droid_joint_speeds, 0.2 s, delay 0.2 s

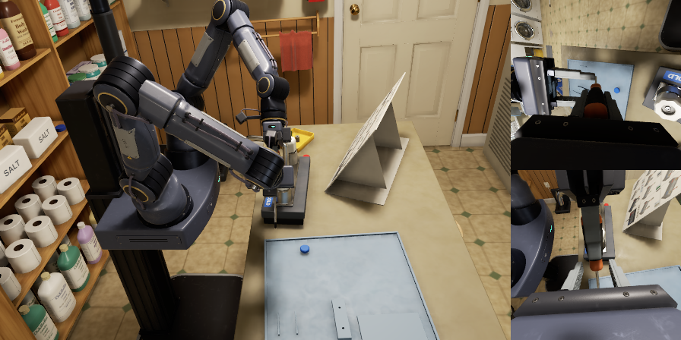R joints 16 14 -1 109 26 67 61, 389 -193 225, 0 71 -71, 100 0 0, 47. L joints -18 37 26 101 2 32 37, 390 -158 239, 0 -66 -75, -1 75 -66, 29. Torso joints 576. Base. Camera 489 -1052 867, -14 81 -57, 99 10 -10

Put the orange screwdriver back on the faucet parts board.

[0.00, 0.00, 0.00, 0.00, 0.00, 0.00, 0.00, 0.57, 0.00, 0.00, 0.00, 0.00, 0.00, 0.00, 0.00, 1.00, 0.000, 0.000, 0.000, 0.00]
